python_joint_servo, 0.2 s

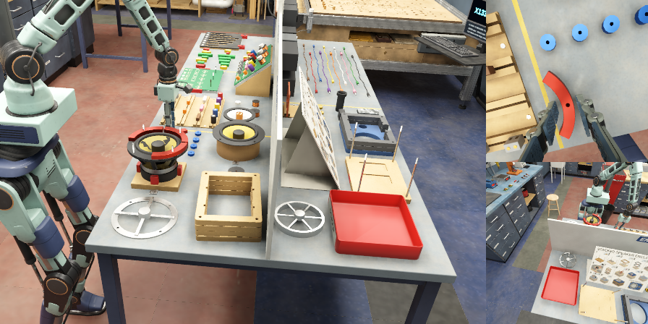R joints -37 42 1 109 -2 28 40, 398 287 33, 1 0 -100, -1 -100 0, 34. Torso joints 437. Base. Camera 739 -1230 831, -3 85 -53, 100 6 4
arm.servo_j([-0.650, 0.737, 0.017, 1.909, -0.027, 0.488, 0.697])
arm.gripper.move(0.034)
torso.move(0.437)
base.move(0.000, 0.000, 0.000)

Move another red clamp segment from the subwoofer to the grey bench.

arm.servo_j([-0.638, 0.668, 0.029, 1.919, -0.035, 0.546, 0.668])
